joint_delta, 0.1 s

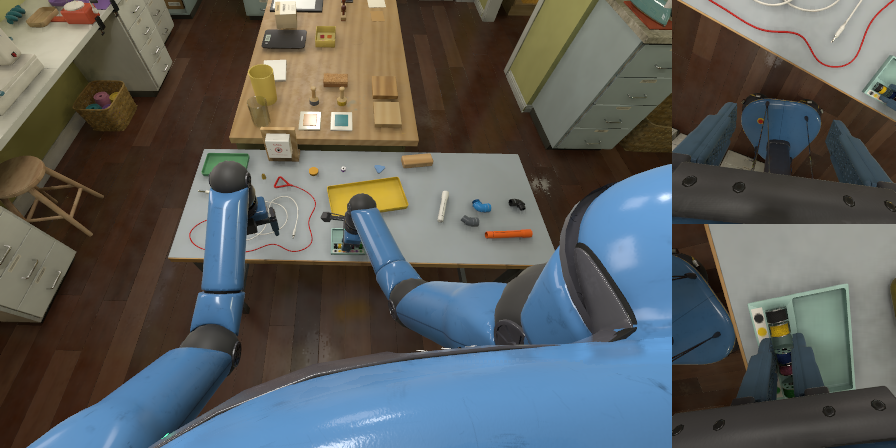R joints 4 15 64 9 -76 105, 524 -209 28, 6 15 -99, 94 -35 0, 20. L joints -21 23 91 0 -113 -162, 530 45 237, 0 0 -100, -6 -100 0, 94. Torso joints 845. Base. Camera 94 -22 935, 49 -17 -86, -33 -94 0

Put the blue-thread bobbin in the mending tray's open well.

R500497511500492501497 B500500500
